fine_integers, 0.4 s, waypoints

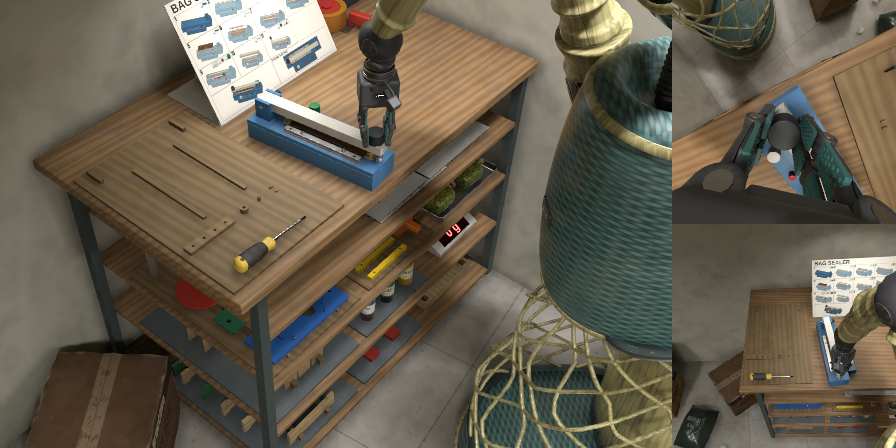R 493 -314 125, 0 0 -100, 100 10 0, 34. Base. Camera 601 1131 1276, -1 -71 -70, -100 1 0
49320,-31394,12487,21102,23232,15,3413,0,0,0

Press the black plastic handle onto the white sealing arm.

49311,-31384,12330,21140,23265,-40,2529,-2,0,-2
